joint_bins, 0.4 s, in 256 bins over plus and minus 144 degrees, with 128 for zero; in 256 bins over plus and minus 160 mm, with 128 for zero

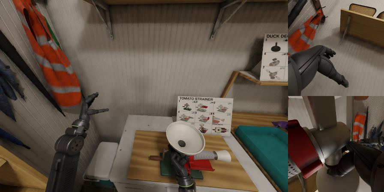R joints 11 48 -70 116 -107 -68 4, 411 -154 236, 65 -35 67, 50 86 -5, 50, tips 12 8 104, 20 70 105, 5 70 105, -8 36 47, -18 35 43. L joints -1 14 13 133 34 -25 51, 507 243 401, 77 -63 0, -53 -64 -55, 81, tips 13 10 103, 18 -89 104, 3 -90 105, -11 -90 102, -24 -88 86. Torso joints 843. Base. Camera 140 7 684, 84 6 -54, 7 -100 0

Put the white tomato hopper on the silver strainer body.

128 128 128 127 128 128 128 110 129 129 128 128 128 128 128 128 128 128 128 128 128 128 128 128 128 128 128 128 128 128 255 128 128 128 128 128 128 128 128 128 128 128 128 128 128 128 128 128 128 128
